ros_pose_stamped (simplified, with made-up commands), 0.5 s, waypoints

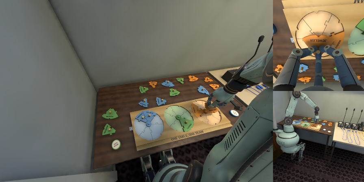R 262 -346 861, 1 0 -100, 55 83 0, 7, tips 0 -13 146, 9 6 146, -10 5 146. Base. Head -13 50. Camera 65 193 1367, 63 -14 -76, -22 -98 0
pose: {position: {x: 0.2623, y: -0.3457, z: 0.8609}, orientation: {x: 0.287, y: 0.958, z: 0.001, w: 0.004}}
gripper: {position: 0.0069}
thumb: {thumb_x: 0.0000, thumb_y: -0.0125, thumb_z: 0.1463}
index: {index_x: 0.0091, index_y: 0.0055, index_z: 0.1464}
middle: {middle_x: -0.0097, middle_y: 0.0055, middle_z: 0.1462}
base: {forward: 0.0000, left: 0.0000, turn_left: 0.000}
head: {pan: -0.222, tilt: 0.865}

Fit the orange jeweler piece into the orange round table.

pose: {position: {x: 0.2055, y: -0.3431, z: 0.8509}, orientation: {x: 0.233, y: 0.972, z: -0.002, w: 0.001}}
gripper: {position: 0.0000}
thumb: {thumb_x: 0.0000, thumb_y: 0.0026, thumb_z: 0.1379}
index: {index_x: -0.0111, index_y: -0.0063, index_z: 0.1329}
middle: {middle_x: 0.0106, middle_y: -0.0053, middle_z: 0.1328}
base: {forward: -0.0009, left: -0.0001, turn_left: 0.000}
